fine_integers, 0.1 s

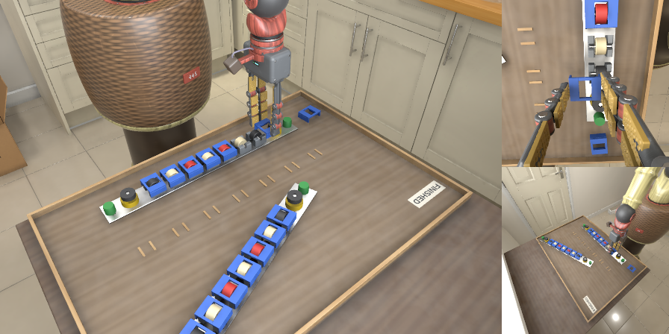R 505 -64 79, 0 1 -100, -97 23 0, 44. Base. Camera 940 -641 599, -48 57 -67, 78 63 -2
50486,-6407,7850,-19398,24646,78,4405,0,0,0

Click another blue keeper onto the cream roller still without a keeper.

48071,-9473,7620,-19459,24707,37,3492,4,3,0
